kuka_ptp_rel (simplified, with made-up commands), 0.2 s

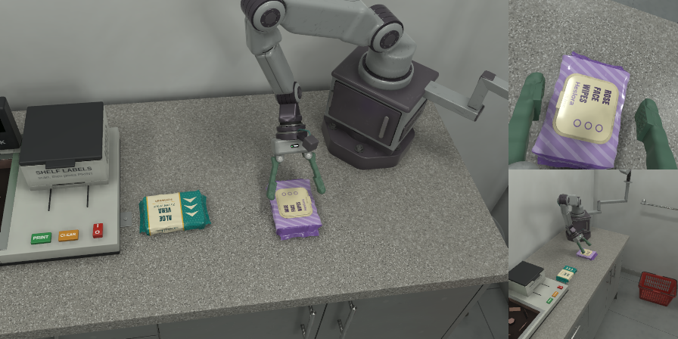R joints 30 63 141 124 52 -30, 315 -20 980, 45 49 -74, 73 -68 -1, 100. Camera 1002 308 1953, -54 -35 -77, -59 81 5

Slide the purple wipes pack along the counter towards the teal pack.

PTP_REL {A1 -0.13, A2 0.54, A3 -0.39, A4 0.19, A5 0.12, A6 -0.12}
